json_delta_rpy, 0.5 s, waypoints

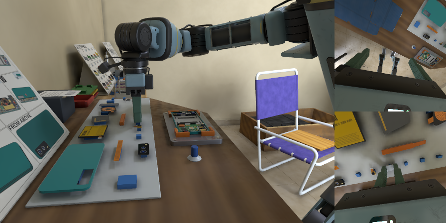R 532 -344 23, 0 0 -100, -26 -97 0, 20. L 500 73 284, 0 0 -100, 0 -100 0, 110. Base. Camera 669 261 226, -33 -90 -30, -94 35 -1

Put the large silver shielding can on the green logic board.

{"right": {"position": {"x": -6.3, "y": 8.9, "z": 23.4}, "grip": 0.15}, "base": {"forward": 0.0, "left": -0.1, "turn_left": 0.0}}
